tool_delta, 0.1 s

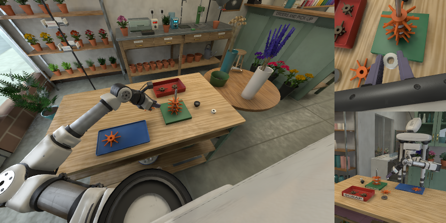R -60 441 448, 54 71 44, 63 0 -77, 27. Base. Camera 559, 0 75 66, 100 0 0

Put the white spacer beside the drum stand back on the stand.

R549509486500500500473
